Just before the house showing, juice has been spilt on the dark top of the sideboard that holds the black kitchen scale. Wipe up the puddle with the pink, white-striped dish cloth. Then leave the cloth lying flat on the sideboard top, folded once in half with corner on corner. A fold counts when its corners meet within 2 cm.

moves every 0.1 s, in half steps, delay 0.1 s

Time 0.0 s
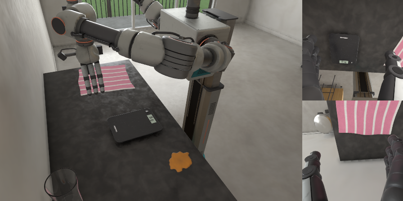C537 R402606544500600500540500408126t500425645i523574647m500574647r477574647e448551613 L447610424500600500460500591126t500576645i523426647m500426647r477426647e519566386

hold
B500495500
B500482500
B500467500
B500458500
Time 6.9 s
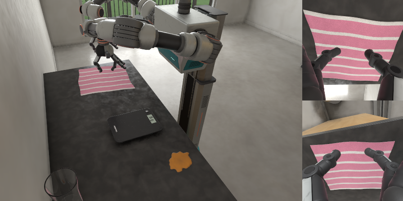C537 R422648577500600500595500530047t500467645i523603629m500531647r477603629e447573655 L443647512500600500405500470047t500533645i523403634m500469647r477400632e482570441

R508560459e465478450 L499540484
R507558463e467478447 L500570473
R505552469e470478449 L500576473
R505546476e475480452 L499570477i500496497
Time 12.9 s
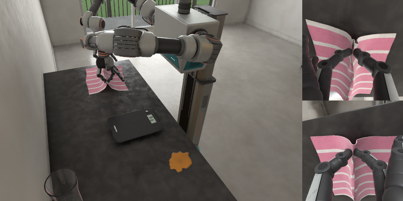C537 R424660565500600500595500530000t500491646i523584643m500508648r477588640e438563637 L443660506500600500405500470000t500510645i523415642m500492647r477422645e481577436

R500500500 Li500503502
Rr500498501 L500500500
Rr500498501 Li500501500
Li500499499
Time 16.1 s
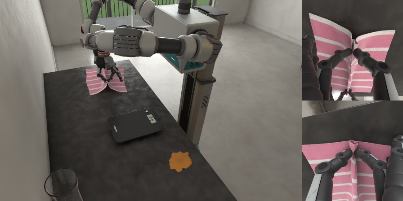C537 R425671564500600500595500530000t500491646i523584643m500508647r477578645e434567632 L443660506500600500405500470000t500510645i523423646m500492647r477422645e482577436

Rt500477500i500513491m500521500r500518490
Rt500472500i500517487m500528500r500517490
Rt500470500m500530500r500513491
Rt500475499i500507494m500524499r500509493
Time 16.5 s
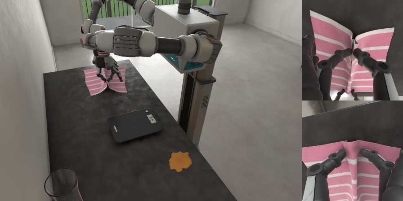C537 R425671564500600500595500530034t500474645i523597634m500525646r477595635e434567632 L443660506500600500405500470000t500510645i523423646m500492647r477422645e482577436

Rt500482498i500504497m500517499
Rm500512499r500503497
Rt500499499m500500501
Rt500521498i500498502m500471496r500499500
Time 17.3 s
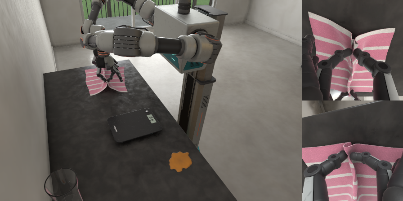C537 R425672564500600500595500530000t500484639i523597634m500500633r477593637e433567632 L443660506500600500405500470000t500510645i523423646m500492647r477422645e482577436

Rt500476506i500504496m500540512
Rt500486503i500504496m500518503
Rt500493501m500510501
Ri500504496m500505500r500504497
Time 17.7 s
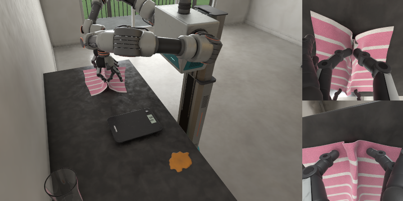C537 R425671564500600500595500530055t500463645i523599633m500536647r477597634e434567632 L443660506500600500405500470000t500510645i523423646m500492647r477422645e482577436

Rt500498499
Rr500504496
Rr500504497
R502498501t500501500
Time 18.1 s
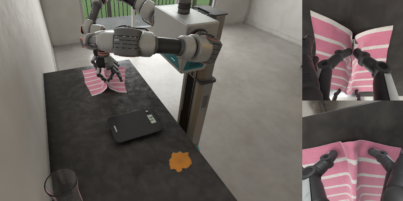C537 R425672564500600500595500530059t500461645i523598633m500538646r477600631e434567632 L443660506500600500405500470000t500510645i523423646m500492647r477422645e482577436

R502492501500502500500i500504496m500501501
R507490497500508500500m500499500
R516492494500516500500m500497500
R518498496500516500500
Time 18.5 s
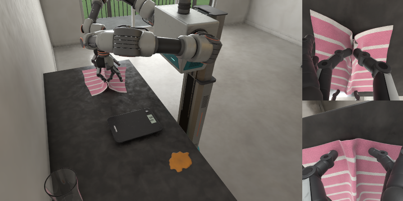C537 R426670564500600500597500526059t500462645i523598633m500539647r477602629e434566632 L443660506500600500405500470000t500510645i523423646m500492647r477422645e482577436

R512506497500512500500i500504496m500498500
R507510497500508500500
R503510500
R500506500i500507494
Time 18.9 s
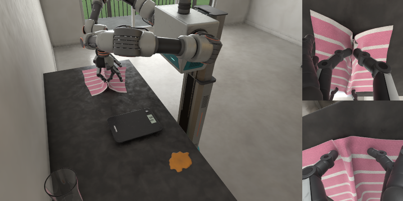C537 R429671563500600500598500518057t500462645i523598633m500537647r477602629e434565631 L443660506500600500405500470000t500510645i523423646m500492647r477422645e482577436

hold
Ri500504496
hold
Rm500499500
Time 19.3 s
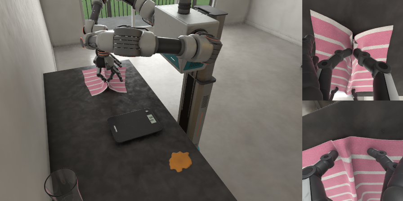C537 R429672563500600500598500518057t500462645i523602630m500536646r477602629e433565631 L443660506500600500405500470000t500510645i523423646m500492647r477422645e482577436

Rt500502500m500498500
Rt500505500m500495500
hold
Rt500505500m500495500
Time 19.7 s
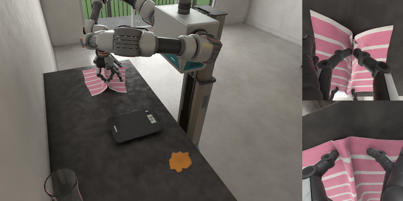C537 R429672563500600500598500518053t500464645i523598633m500534646r477602629e433565631 L443660506500600500405500470000t500510645i523423646m500492647r477422645e482577436

Rt500505500m500495500
Rt500505500m500495500
Rt500505500
Rt500505500m500496500
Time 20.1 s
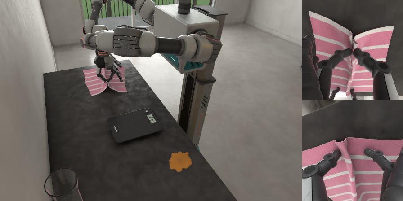C537 R429671563500600500598500518043t500469645i523598633m500529646r477602629e433565631 L443660506500600500405500470000t500510645i523423646m500492647r477422645e482577436

Rt500505500m500496500
Rt500505500m500496500
Rt500505500m500496500
Rt500505500m500496500
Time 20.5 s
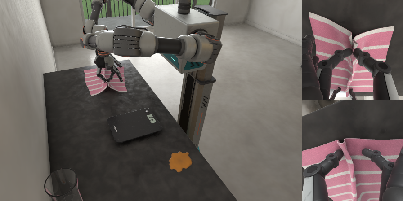C537 R429671563500600500598500518034t500473645i523598633m500525646r477602629e433565631 L443660506500600500405500470000t500510645i523423646m500492647r477422645e482577436

Rt500505500m500496500
Rt500504500m500496500
Rt500504500m500496500
Rt500504500m500496500
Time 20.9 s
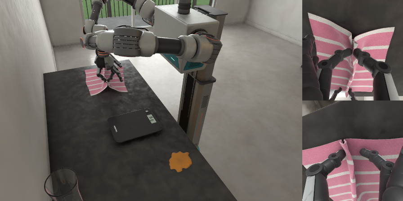C537 R429671563500600500598500518025t500478645i523598633m500521646r477602629e433565631 L443660506500600500405500470000t500510645i523423646m500492647r477422645e482577436

Rt500504500m500496500
Rt500504500m500496500
Rt500504500m500496500
Rt500504500m500496500
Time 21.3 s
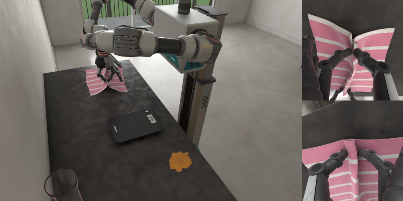C537 R429671563500600500598500518017t500482644i523598633m500517646r477602629e433565631 L443660506500600500405500470000t500510645i523423646m500492647r477422645e482577436

Rt500504500m500496500
Rt500504500m500496500
Rt500504500m500496500
Rm500496500
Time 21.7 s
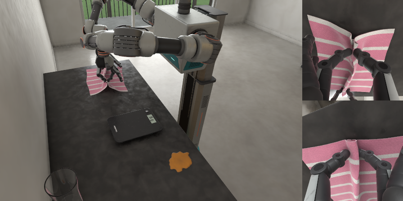C537 R429672563500600500598500518008t500487644i523598633m500512646r477602629e433565631 L443660506500600500405500470000t500510645i523423646m500492647r477422645e482577436

Rt500504500m500496500
Rm500496501
Rt500504500m500496500
Rt500504501m500495500
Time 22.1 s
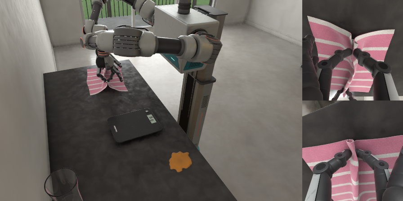C537 R429671563500600500598500518001t500490644i523598633m500509647r477602629e433565631 L443660506500600500405500470000t500510645i523423646m500492647r477422645e482577436

Rm500494499
Rt500500499m500496500
Rt500505498i500503497m500492497r500499501
Rt500507497i500501500m500490496r500494505
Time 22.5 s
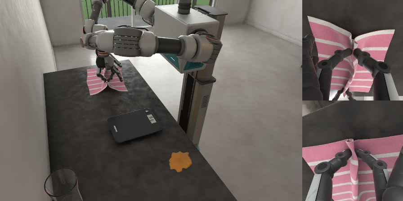C537 R429671563500600500598500518001t500490646i523598633m500508648r477602629e434565631 L443660506500600500405500470000t500510645i523423646m500492647r477422645e482577436

Ri500499501
Ri500498502r500494505
Ri500497503r500494505
Rr500494505
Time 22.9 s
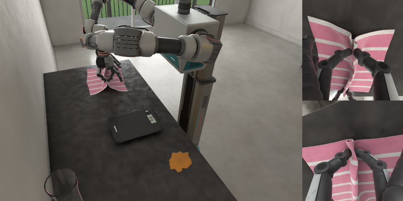C537 R429671563500600500598500518000t500490645i523597634m500508648r477596634e434565631 L443660506500600500405500470000t500510645i523423646m500492647r477422645e482577436

Rr500496503
Ri500499501r500499500
Rr500501499
hold
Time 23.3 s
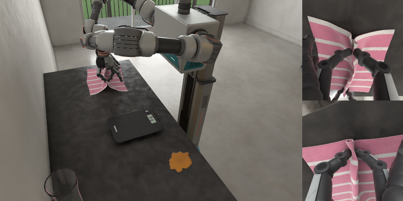C537 R429671563500600500598500518000t500490646i523593637m500508648r477590639e434565631 L443660506500600500405500470000t500510645i523423646m500492647r477422645e482577436

hold
R498494503500498500500t500508497m500489495
R496482505500496500500t500511496i500498501m500485493r500502498
R494468508500492500500i500497502m500484492r500501499
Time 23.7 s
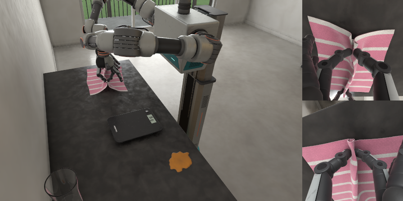C537 R428670563500600500598500519000t500490646i523594637m500508648r477590639e434565631 L443660506500600500405500470000t500510645i523423646m500492647r477422645e482577436

R491458509500490500500t500511495i500497502r500501500
R493458507500492500500i500495503r500501499
R495464506500494500500i500495503
R496478505i500495503r500499500
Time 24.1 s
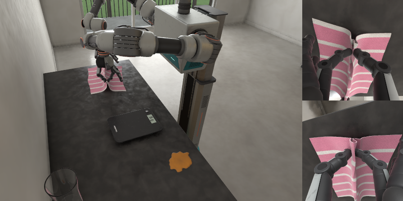C537 R427662565500600500597500525000t500490646i523589640m500508648r477588640e438562636 L443660506500600500405500470000t500510645i523423646m500492647r477422645e482577436

Ri500495503r500496502
R498500499r500495503
Rr500494503
hold
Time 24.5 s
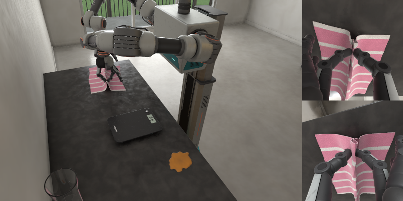C537 R427660565500600500597500526000t500490646i523584643m500508648r477585642e439562637 L443660506500600500405500470000t500510645i523423646m500492647r477422645e482577436

hold
Rr500497501
Rr500497501
Rr500497501
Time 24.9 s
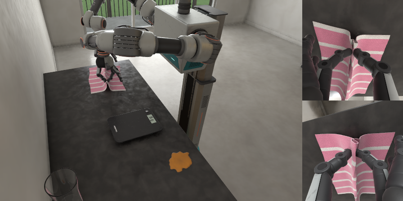C537 R427660565500600500597500526000t500490646i523583643m500508648r477580644e439562637 L443660506500600500405500470000t500510645i523423646m500492647r477422645e482577436

hold
hold
hold
hold
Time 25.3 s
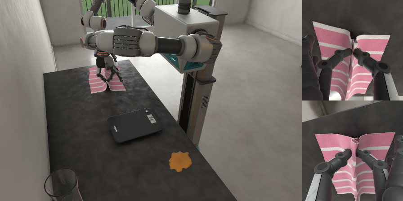C537 R427660565500600500597500526000t500490646i523583643m500508648r477578645e439562637 L443660506500600500405500470000t500510645i523423646m500492647r477422645e482577436

hold
hold
hold
hold
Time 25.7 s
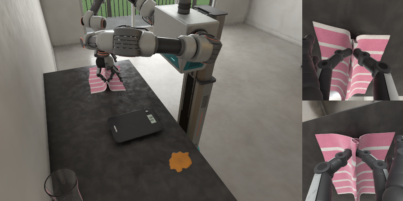C537 R427660565500600500597500526000t500490646i523583643m500508648r477578645e439562637 L443660506500600500405500470000t500510645i523423646m500492647r477422645e482577436

hold
hold
hold
hold
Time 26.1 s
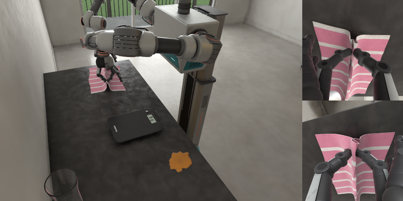C537 R427660565500600500597500526000t500490645i523583643m500508648r477578645e439562637 L443660506500600500405500470000t500510645i523423646m500492647r477422645e482577436

hold
hold
hold
hold
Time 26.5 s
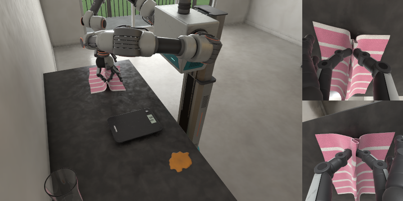C537 R427660565500600500597500526000t500490645i523583643m500508648r477578645e439562637 L443660506500600500405500470000t500510645i523423646m500492647r477422645e482577436

hold
hold
hold
hold
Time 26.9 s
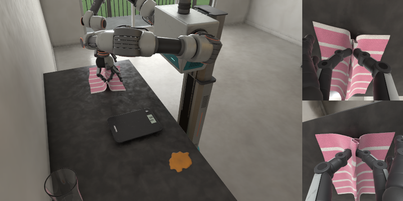C537 R427660565500600500597500526000t500490645i523583643m500508648r477578645e439562637 L443660506500600500405500470000t500510645i523423646m500492647r477422645e482577436

hold
hold
hold
hold
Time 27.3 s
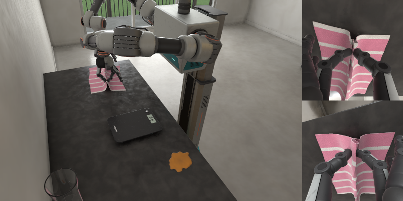C537 R427660565500600500597500526000t500490645i523583643m500508648r477578645e439562637 L443660506500600500405500470000t500510645i523423646m500492647r477422645e482577436

hold
hold
hold
hold
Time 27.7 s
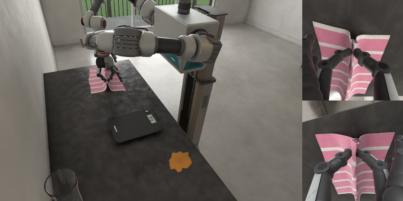C537 R427660565500600500597500526000t500490645i523583643m500508648r477578645e439562637 L443660506500600500405500470000t500510645i523423646m500492647r477422645e482577436

hold
hold
hold
hold
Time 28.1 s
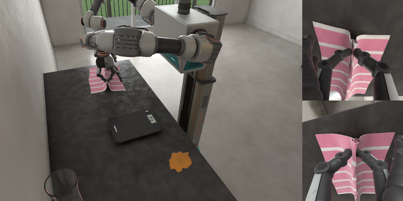C537 R427660565500600500597500526000t500490645i523583643m500508648r477578645e439562637 L443660506500600500405500470000t500510645i523423646m500492647r477422645e482577436

hold
hold
hold
hold
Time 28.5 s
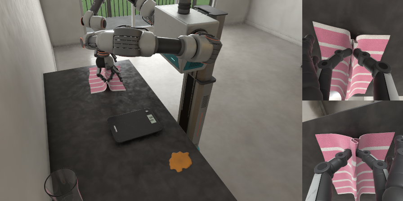C537 R427660565500600500597500526000t500490645i523583643m500508648r477578645e439562637 L443660506500600500405500470000t500510645i523423646m500492647r477422645e482577436

hold
hold
hold
hold
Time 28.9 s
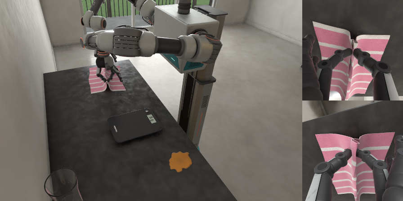C537 R427660565500600500597500526000t500490645i523583643m500508648r477578645e439562637 L443660506500600500405500470000t500510645i523423646m500492647r477422645e482577436

hold
hold
hold
R500476500 L500478500500504500500
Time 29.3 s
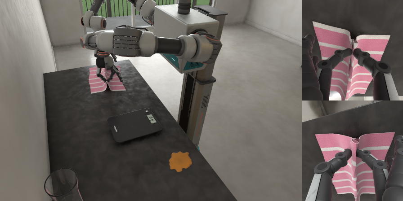C537 R427660565500600500597500526000t500490645i523583643m500508648r477578645e439562637 L443660506500600500405500470000t500510645i523423646m500492647r477422645e482577436

R500452500e516490516 L500452500500510500500
R503438502e520488520 L504436501
R509434504500498500500e525482520 L509432504
R526438511e529484525 L531438512498498499500e515454503
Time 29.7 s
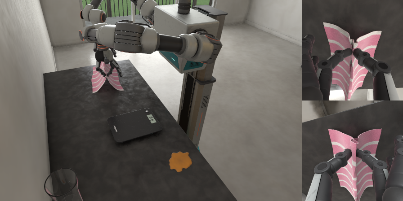C537 R427649566500600500597500526000t500490645i523583643m500508648r477578645e442560640 L443649506500600500403500474000t500510645i523423646m500492647r477422645e483573435

R543448519501496498500e532492535 L552448520498496499500
R559462525501494498500 L571462531500494500500
R568476529500492500500 L583476535500492500500
R571482531500492500500 L588482536500492497500
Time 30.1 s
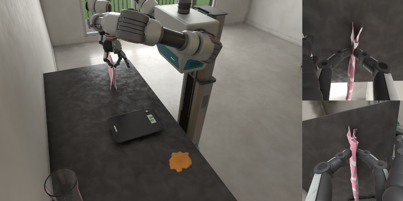C537 R437639570500600500596500530000t500490645i523583643m500508648r477578645e449558648 L456639511499600500404499470000t500510645i523423646m500492647r477422645e486563436

R571484531501492498500 L588484536501492498500
R571484531504492495500 L588484536501492498500
R572484530504494491500e524524532 L588482536501494496500
R571484529507494483500e514524522 L585482536506494485500
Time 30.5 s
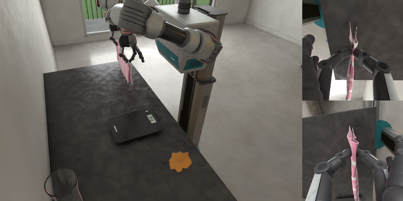C537 R453635577501600500594499535000t500490645i523583643m500508648r477578645e456561658 L475635519500600500406500465000t500510645i523423646m500492647r477422645e488556439

R566484528510492475500 L579484534509492474500
R552486523510494475500 L563488526510494473500
R538492515507496480500 L546492518509496477500
R521496508504498488500 L526496511
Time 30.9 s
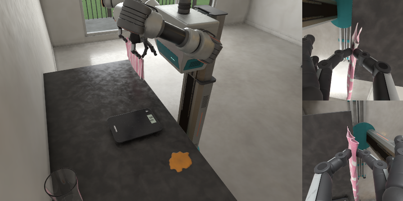C537 R466632583515599507591483539000t500490645i523583643m500508648r477578645e459565662 L491632526515599506409516461000t500510645i523423646m500492647r477422645e487556442

hold
L502500501501500498500
hold
hold
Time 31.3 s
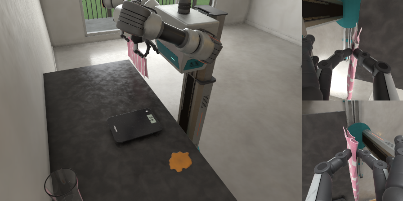C537 R468631584519598508590480539000t500491645i523583643m500508648r477578645e459565662 L493631528518598508410520461000t500510645i523423646m500492647r477422645e487558441

hold
hold
hold
hold
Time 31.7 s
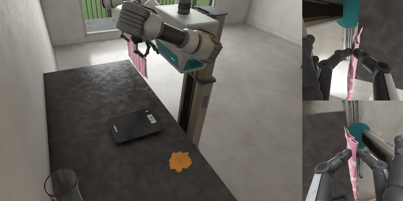C537 R468631584519598508590480539000t500491645i523583643m500508648r477578645e459565662 L493631527518598508410520461000t500510645i523423646m500492647r477422645e487558441

hold
hold
hold
hold
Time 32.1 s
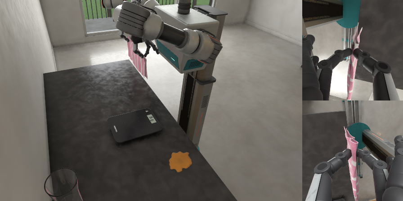C537 R468631584519598508590479539000t500491645i523583643m500508648r477578645e459565662 L493631527518598508410520461000t500510645i523423646m500492647r477422645e487558441

hold
hold
hold
hold
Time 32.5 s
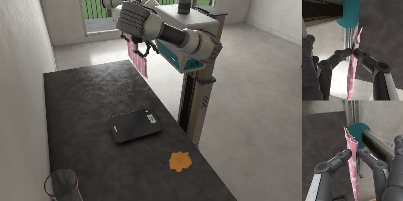C537 R468631584519598508590480539000t500491645i523583643m500508648r477578645e459565662 L493631527518598508410520461000t500510645i523423646m500492647r477422645e487558441

hold
hold
hold
hold
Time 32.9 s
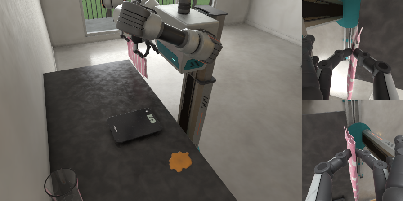C537 R468631584519598508590480539000t500491645i523583643m500508648r477578645e459565662 L493631527518598508410520461000t500510645i523423646m500492647r477422645e487558441

hold
hold
hold
hold
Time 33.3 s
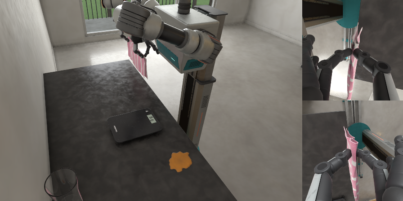C537 R468631584519598508590480539000t500491645i523583643m500508648r477578645e459565662 L493631527518598508410520461000t500510645i523423646m500492647r477422645e487558441

hold
hold
hold
hold
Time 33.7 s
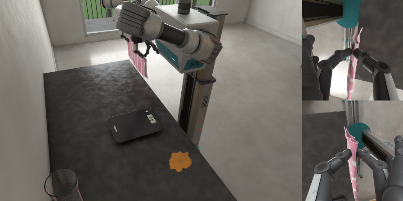C537 R468631584519598508590480539000t500491645i523583643m500508648r477578645e459565662 L493631527518598508410520461000t500510645i523423646m500492647r477422645e487558441

hold
hold
hold
hold
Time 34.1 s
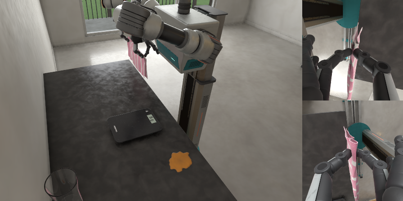C537 R468631584519598508590480539000t500491645i523583643m500508648r477578645e459565662 L493631527518598508410520461000t500510645i523423646m500492647r477422645e487558441

hold
hold
hold
hold
